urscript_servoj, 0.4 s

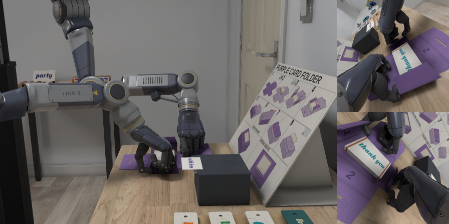R joints 19 44 -85 78 21 -59 31, 504 5 -1, 2 -16 -99, 84 53 -7, 6, tips 17 32 106, 18 63 108, 7 44 74, -10 41 66, -21 39 59. L joints -22 32 49 69 13 -90 -81, 514 156 -2, -6 -2 -100, -51 86 1, 31, tips 16 -15 107, 16 -78 108, 6 -43 74, -10 -40 66, -21 -39 60. Torso joints 581. Base. Camera 937 -732 363, -46 86 -22, 89 46 -2
servoj([0.3381, 0.7700, -1.4807, 1.3633, 0.3583, -1.0370, 0.5365]) # right
rq_move(238) # right
set_thumb([0.017, 0.032, 0.106]) # right
set_index([0.018, 0.063, 0.108]) # right
set_middle([0.007, 0.044, 0.074]) # right
set_ring([-0.010, 0.041, 0.066]) # right
set_little([-0.021, 0.039, 0.059]) # right
servoj([-0.3835, 0.5531, 0.8630, 1.2126, 0.2286, -1.5628, -1.4178]) # left
rq_move(173) # left
set_thumb([0.016, -0.015, 0.107]) # left
set_index([0.016, -0.078, 0.108]) # left
set_middle([0.006, -0.043, 0.074]) # left
set_ring([-0.010, -0.040, 0.066]) # left
set_little([-0.021, -0.039, 0.060]) # left
set_torso([0.581])
set_base([0.000, 0.000, 0.0000])

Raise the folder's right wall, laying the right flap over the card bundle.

servoj([0.3324, 0.7873, -1.4481, 1.4020, 0.4106, -1.0709, 0.5269]) # right
set_index([0.017, 0.062, 0.108]) # right
set_little([-0.021, 0.039, 0.060]) # right
servoj([-0.3718, 0.5507, 0.8684, 1.1724, 0.2330, -1.5407, -1.4400]) # left
rq_move(169) # left
set_thumb([0.012, -0.015, 0.107]) # left
set_index([0.016, -0.080, 0.109]) # left
set_middle([0.006, -0.043, 0.073]) # left
set_torso([0.580])
